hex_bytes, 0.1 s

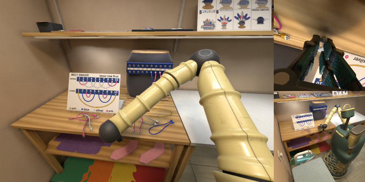R -106 448 443, 0 58 81, -100 -1 0, 12. Head -9 28. Camera 1290, 0 47 88, 100 0 0

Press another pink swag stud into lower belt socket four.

8378047EF80880E7FAC2F800800
